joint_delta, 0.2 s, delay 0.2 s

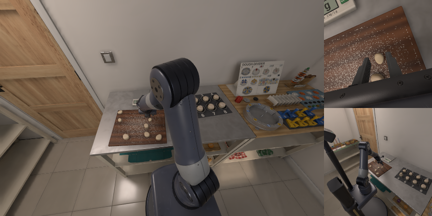R joints -23 35 99 -29 30 59, 517 141 92, 39 -10 -92, -22 -98 1, 35. Torso joints 543. Base. Head -10 48. Camera 18 141 706, 66 -12 -74, -18 -98 0

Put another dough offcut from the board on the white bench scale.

R493507498499494507500 B500500500
